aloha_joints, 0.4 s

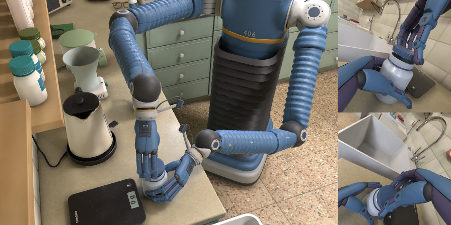R joints 106 22 -90 67 -99 60 -155, 991 -48 954, 0 2 -100, 92 39 1, 67, tips 15 0 143, 23 82 143, 6 83 142, -10 78 137. L joints 54 9 -35 85 6 -43 98, 989 -67 856, 51 -79 -34, -85 -51 -10, 80, tips 15 2 144, 23 -92 142, 6 -93 143, -10 -96 138. Torso joints 234. Camera 1517 280 1724, -66 -34 -67, -44 90 -2
[0.940, 0.164, -0.616, 1.483, 0.111, -0.752, 1.717, 0.69, 0.015, 0.002, 0.144, 0.023, -0.092, 0.142, 0.006, -0.093, 0.143, -0.010, -0.096, 0.138, 1.846, 0.392, -1.573, 1.165, -1.726, 1.044, -2.708, 0.58, 0.015, 0.000, 0.143, 0.023, 0.082, 0.143, 0.006, 0.083, 0.142, -0.010, 0.078, 0.137, 0.234]

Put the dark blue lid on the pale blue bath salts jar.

[0.940, 0.164, -0.616, 1.485, 0.112, -0.754, 1.717, 0.56, 0.017, -0.040, 0.145, 0.021, -0.057, 0.137, 0.006, -0.073, 0.139, -0.010, -0.089, 0.138, 1.832, 0.388, -1.569, 1.151, -1.712, 1.039, -2.716, 0.45, 0.015, 0.003, 0.144, 0.023, 0.080, 0.142, 0.006, 0.082, 0.142, -0.010, 0.078, 0.137, 0.234]
